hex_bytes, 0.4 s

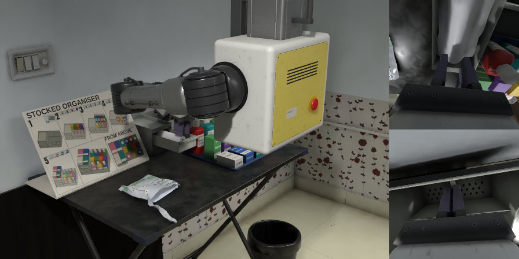R -151 651 1979, -38 87 33, 65 0 76, 2. L -53 593 1696, -11 99 10, 66 0 75, 26. Base. Camera 1467, 0 33 94, 100 1 0

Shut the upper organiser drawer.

800800800800800800F5E5297BE8C97EEAF77FEFF9800800800
